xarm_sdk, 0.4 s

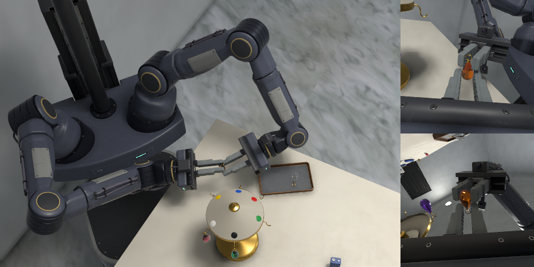R 392 254 129, 36 93 10, -92 33 22, 11. L 390 269 104, -3 -97 -22, -98 -2 19, 19. Camera 1185 19 1424, -58 14 -81, 36 93 -10
right.set_servo_cartesian([392.3, 253.6, 128.5, 66.5, 76.0, 136.1])
right.set_gripper_position(89)
left.set_servo_cartesian([389.8, 268.9, 103.9, 138.8, -72.8, -49.2])
left.set_gripper_position(144)

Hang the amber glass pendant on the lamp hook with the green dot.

right.set_servo_cartesian([392.3, 253.4, 128.6, 66.8, 76.0, 136.4])
right.set_gripper_position(236)
left.set_servo_cartesian([389.7, 268.4, 103.9, 138.8, -72.8, -49.2])
left.set_gripper_position(106)
